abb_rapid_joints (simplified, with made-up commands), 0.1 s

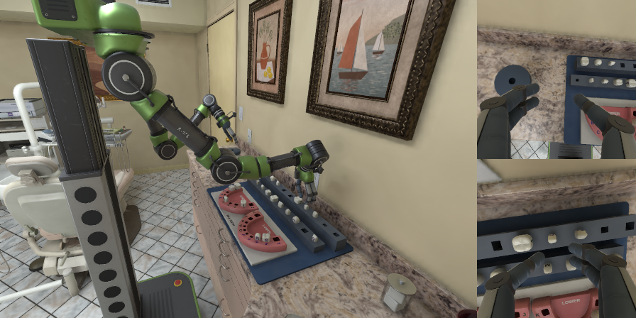R joints 9 36 64 36 -98 87, 694 -260 123, 9 -8 -99, -4 -100 8, 37, tips 0 -27 145, 12 27 146, -12 27 147. L joints 11 9 127 48 -108 93, 550 219 267, 50 0 -87, -2 -100 -1, 52, tips 0 35 145, 12 -34 147, -12 -34 147. Torso joints 721. Base. Camera 108 -921 634, 35 86 -37, 93 -38 1
T_ROB_R: MoveAbsJ [8.9,35.9,64.2,36.3,-97.5,87.2], v10, fine, tool0;
T_ROB_R: g_MoveTo 36.6;
T_ROB_R: Set_thumb [0.0,-27.0,145.3];
T_ROB_R: Set_index [11.5,26.6,146.4];
T_ROB_R: Set_middle [-11.5,26.6,146.9];
T_ROB_L: MoveAbsJ [11.1,8.7,126.6,47.6,-107.6,93.3], v10, fine, tool0;
T_ROB_L: g_MoveTo 52.0;
T_ROB_L: Set_thumb [0.0,35.1,145.2];
T_ROB_L: Set_index [11.5,-34.0,146.6];
T_ROB_L: Set_middle [-11.5,-34.0,146.6];
Set_torso [720.6];
Set_base [0.0,0.0,0.0];

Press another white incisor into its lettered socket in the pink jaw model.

T_ROB_R: MoveAbsJ [8.4,39.5,57.5,36.6,-96.1,84.3], v300, fine, tool0;
T_ROB_R: g_MoveTo 37.5;
T_ROB_R: Set_thumb [0.0,-27.3,145.4];
T_ROB_R: Set_index [11.5,26.7,146.3];
T_ROB_R: Set_middle [-11.5,27.3,146.8];
T_ROB_L: g_MoveTo 52.3;
T_ROB_L: Set_thumb [0.0,36.1,145.3];
T_ROB_L: Set_index [11.5,-34.3,146.0];
T_ROB_L: Set_middle [-11.5,-34.3,146.0];
Set_base [0.0,0.1,0.0];
